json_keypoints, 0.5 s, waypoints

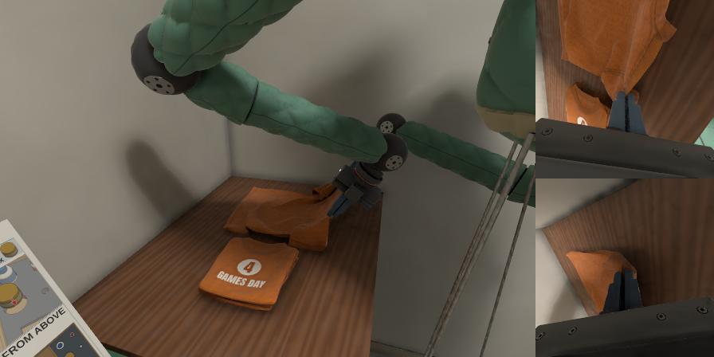R 614 -269 97, 50 28 -82, -72 -39 -58, 3. L 485 -36 98, 48 27 -83, -73 -40 -55, 2. Base. Camera 26 563 501, 71 -59 -38, -65 -76 -4
{"right": {"points": [553.7, -303.0, 195.3, 622.7, -264.7, 104.1, 605.9, -274.0, 90.5]}, "left": {"points": [426.9, -67.7, 198.2, 476.4, -40.0, 91.8, 492.9, -31.0, 104.2]}, "base": [0.0, 0.0, 0.000]}

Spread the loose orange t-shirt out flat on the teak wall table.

{"right": {"points": [518.1, -329.0, 161.2, 587.9, -289.8, 71.1, 572.7, -298.1, 58.3]}, "left": {"points": [391.4, -91.0, 162.9, 442.4, -63.0, 57.3, 458.4, -54.2, 69.7]}, "base": [0.0, 0.0, 0.001]}
